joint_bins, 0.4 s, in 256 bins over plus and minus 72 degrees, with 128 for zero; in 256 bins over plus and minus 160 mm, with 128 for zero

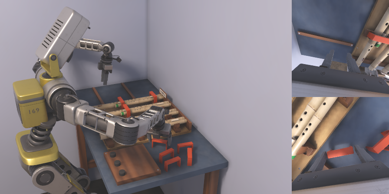R joints 88 65 -102 107 -93 57 -4, 464 -260 42, 24 25 -94, 71 -70 0, 87. L joints 113 61 -113 103 -74 94 34, 398 307 147, -17 2 -98, -10 -100 0, 40. Torso joints 362. Base. Camera -226 -1457 988, 41 79 -45, 89 -46 0

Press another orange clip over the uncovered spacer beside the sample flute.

128 128 128 128 128 128 128 144 128 128 128 128 128 128 128 93 128 128 128 128
